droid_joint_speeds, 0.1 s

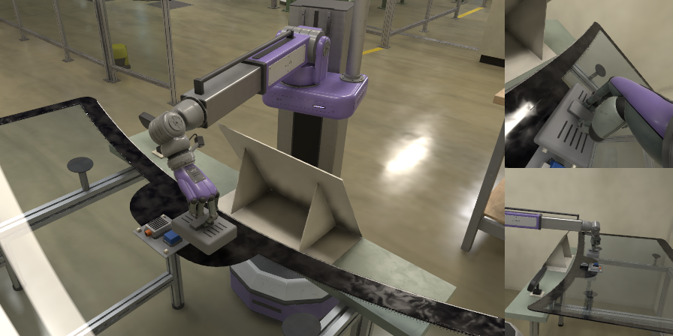R joints 5 89 252 37 -78 -84, 819 40 150, 10 -1 -100, 30 95 2, 20, tips 15 27 122, 23 62 123, 7 62 123, -7 28 64, -17 31 57. Torso joints 702. Base. Camera 1524 491 808, -77 -36 -53, -42 91 1

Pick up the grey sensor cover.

[0.28, -0.04, 0.027, 0.04, -0.14, -0.25, 0.94, 0.000, 0.000, 0.000, 0.000, 0.000, 0.000, 0.000, 0.000, 0.000, 0.000, 0.000, 0.000, 0.000, 0.000, 0.000, 0.000, 0.000, 0.000, 0.00]
